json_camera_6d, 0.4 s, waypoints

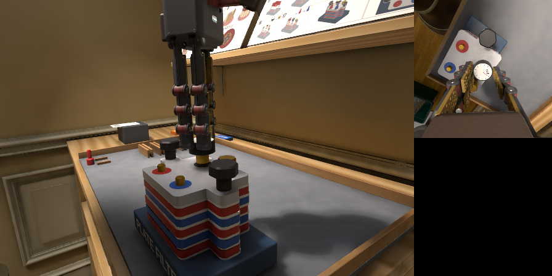R -8 -10 372, 5 97 23, 36 -23 90, 38. Camera 252, -4 -97 -23
{"arm": {"position": [-0.008, -0.010, 0.372], "rotation": [-0.930, -0.040, 0.365, 0.364, -0.228, 0.903], "gripper": 0.038}}

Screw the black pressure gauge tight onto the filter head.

{"arm": {"position": [-0.008, -0.010, 0.371], "rotation": [-0.772, -0.107, 0.626, 0.633, -0.203, 0.747], "gripper": 0.034}}
